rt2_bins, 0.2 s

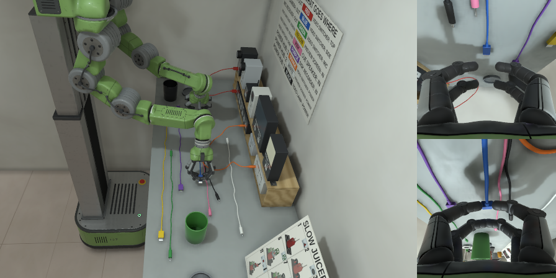R 446 -382 36, 0 -37 -93, 100 -1 0, 14, tips 18 -13 130, 18 17 131, -18 4 131, -18 -5 131. L 457 60 83, 1 51 -86, -100 2 0, 26, tips 19 21 130, 18 -21 130, -18 -21 130, -18 21 131. Base. Camera 318 -1247 1070, 12 73 -68, 99 -8 9

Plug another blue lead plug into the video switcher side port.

0 128 128 128 128 128 128 255 128 128 128 128 128 128 128 128 128 128 128 128 128 135 116 154 127 128 203 128 128 128 128 128 128 128 128 128 128 128 128 128 128 128
